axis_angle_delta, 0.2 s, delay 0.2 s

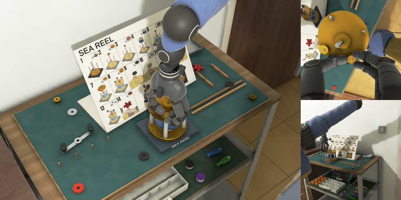R 590 -5 136, 1 1 -100, -99 -15 -1, 12, tips 0 -19 158, 15 13 161, -15 17 161. Base. Camera 54 594 1039, 49 -49 -72, -70 -72 1

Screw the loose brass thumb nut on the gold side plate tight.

position: 0.0 0.0 2.4; rotation: -0.32 0.53 -0.79 1.0; gripper: 3.1; thumb: 0.0 -0.9 0.0; index: 0.0 1.5 -0.1; middle: 0.0 1.0 -0.1
base: 0.0 0.0 0.0
